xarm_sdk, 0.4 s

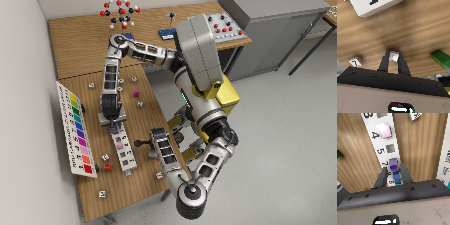R 430 -64 77, 0 0 -100, 100 1 0, 34. L 284 110 22, 0 0 -100, -53 -85 0, 23. Base. Camera 461 401 950, -30 -45 -84, -92 38 13
right.set_servo_cartesian([429.9, -64.4, 76.9, 179.9, -0.2, 90.4])
right.set_gripper_position(266)
left.set_servo_cartesian([283.8, 109.6, 21.7, -179.9, -0.2, -31.8])
left.set_gripper_position(175)
base.move(0.0, 0.0, 0.0)

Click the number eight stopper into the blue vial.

right.set_servo_cartesian([403.9, -105.7, 102.6, 179.7, -0.2, 102.5])
right.set_gripper_position(343)
left.set_servo_cartesian([288.3, 102.0, 48.3, -180.0, -0.1, -30.8])
left.set_gripper_position(96)
